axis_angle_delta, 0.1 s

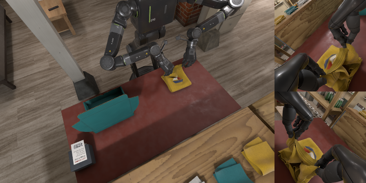R 358 -64 112, -5 11 -99, 91 42 1, 0, tips 14 41 123, 23 52 126, 6 46 124, -12 47 121, -28 49 110. L 360 73 111, -5 -11 -99, -91 42 0, 1, tips 16 -36 125, 22 -51 126, 2 -51 125, -12 -47 122, -28 -48 110. Base. Camera 826 -492 932, -45 17 -88, 44 90 -5

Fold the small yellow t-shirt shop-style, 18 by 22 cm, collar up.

right position: -0.3 0.0 -0.4; rotation: 0.13 0.75 0.65 0.7; thumb: 0.5 3.1 -1.7; index: -0.5 -2.4 -1.1; middle: -0.1 -0.6 -0.3; ring: 0.0 0.0 0.0; little: 0.0 0.1 0.0
left position: -0.4 0.1 -0.3; gripper: 0.0; thumb: 0.3 -3.9 -2.0; index: -0.4 2.1 -1.0; middle: 0.2 1.0 -0.5; ring: 0.0 0.0 0.0; little: 0.0 -0.1 0.0
base: 0.0 0.0 0.0
